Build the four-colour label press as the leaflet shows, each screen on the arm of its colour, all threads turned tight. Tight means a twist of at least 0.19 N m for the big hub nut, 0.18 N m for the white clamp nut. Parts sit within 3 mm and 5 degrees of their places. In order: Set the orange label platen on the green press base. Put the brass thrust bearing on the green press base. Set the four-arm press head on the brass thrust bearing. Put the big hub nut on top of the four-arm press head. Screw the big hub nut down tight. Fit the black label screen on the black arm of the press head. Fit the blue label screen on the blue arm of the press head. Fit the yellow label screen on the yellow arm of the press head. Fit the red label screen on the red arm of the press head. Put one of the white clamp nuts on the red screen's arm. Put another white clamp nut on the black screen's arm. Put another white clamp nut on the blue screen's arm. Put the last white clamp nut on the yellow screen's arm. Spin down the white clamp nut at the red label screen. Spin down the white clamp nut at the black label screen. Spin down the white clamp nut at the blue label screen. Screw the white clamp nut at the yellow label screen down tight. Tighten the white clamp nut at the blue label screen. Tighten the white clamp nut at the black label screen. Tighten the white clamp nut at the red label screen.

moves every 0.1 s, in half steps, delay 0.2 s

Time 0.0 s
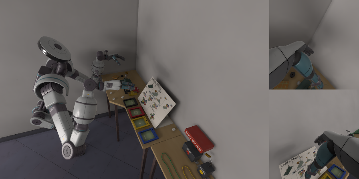C538 R488649456562553559579465449119t521486652i530630654m506630655e406721370 L466684621583549476471502404119t521513652i530370654m506370654e368765616

hold
R500496500 L500496500e505498493
R498486500e505494507 L500486500e513494476
R498472500e507486511 L500472500e517482464
R498462500e506474513 L500460498e518470460
R498450500500500498500e507464511 L498450500e517460462
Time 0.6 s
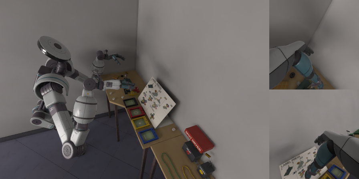C538 R488646456562553559579465449119t521486652i530630654m506630655e407719372 L466681621584549476471502404119t521513652i530370654m506370654e370763612

R498442500e511456512 L498440500500500498500e523452465
R498442500e511454510 L498442500e520452468
R500448500e507458509 L500450500e514454474
R500452500e503462508 L500454500e507454477
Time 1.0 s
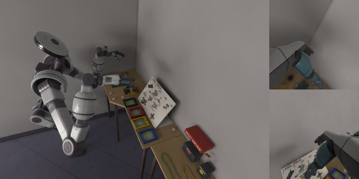C538 R487635456562552559578464449119t521486652i530630654m506630655e408711374 L466669621584548475471503404119t521513652i530370654m506370654e375754605

R498452500e501462510 L500452500e505452476
R498452500e499462510 L498452500e501452476
R498452500e496462512 L498452500e499452476
R498452500500500498500e496462512 L500450498e497450475
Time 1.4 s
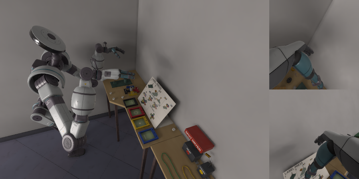C538 R487624456562552559578464449119t521486652i530630654m506630655e409702376 L466659621584548475471502404119t521513652i530370654m506370654e376744600

R498452500e494462511 L500452498e496450473
R498456500e492462513 L500454500e492452473
R498454498e494462515 L498454500500500498500e490450470
R500454498e494464517 L498454500e490452468
